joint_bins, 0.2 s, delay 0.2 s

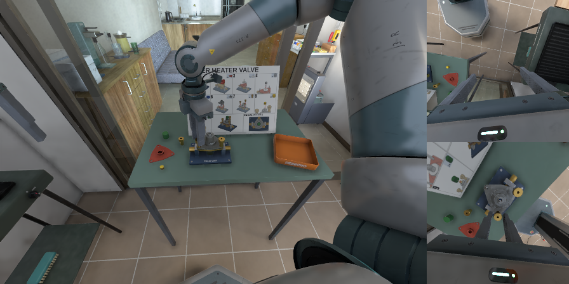R joints 133 26 -129 113 -59 63 146, 532 -136 106, 0 0 -100, -99 -17 0, 32. L joints 131 50 -109 103 117 -97 50, 542 316 236, 0 0 -100, 0 100 0, 128. Torso joints 576. Camera 132 -31 468, 68 -28 -68, -38 -93 0

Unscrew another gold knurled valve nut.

128 128 128 128 128 128 129 0 128 128 128 128 128 128 128 255 128
